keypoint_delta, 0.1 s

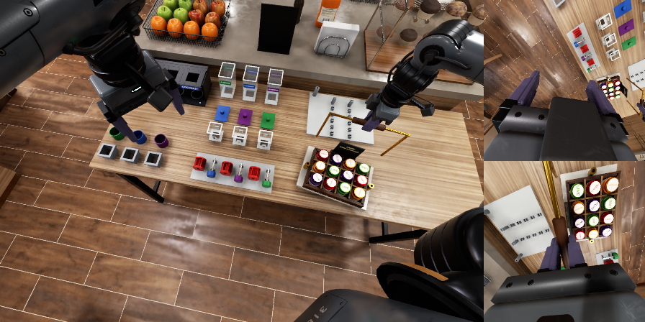R 405 600 395, 0 100 1, -33 1 -94, 19. L -170 362 248, 0 100 0, 80 0 60, 94. Base. Camera 1606, 0 91 40, 100 0 0

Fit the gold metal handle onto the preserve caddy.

R484505448492500482504500518 L500500500500500501500500501 B500500500
